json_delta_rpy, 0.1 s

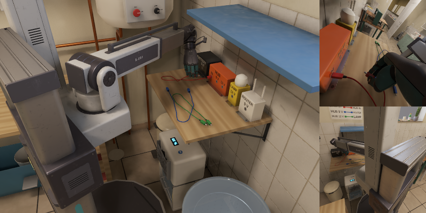R 648 48 78, 11 -10 -99, -68 -74 0, 7, tips 15 40 120, 21 61 122, 4 61 123, -13 56 119, -28 57 108. Base. Camera -253 -761 722, 51 64 -58, 77 -63 -2

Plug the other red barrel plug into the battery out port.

{"arm": {"position": {"x": 5.8, "y": 21.6, "z": -1.2}, "rotation": {"roll": -0.2, "pitch": 0.4, "yaw": 4.6}, "grip": 0.00, "thumb": {"thumb_x": -0.5, "thumb_y": -2.8, "thumb_z": 2.0}, "index": {"index_x": 0.7, "index_y": 1.5, "index_z": 1.0}, "middle": {"middle_x": 0.4, "middle_y": 1.9, "middle_z": 1.0}}}
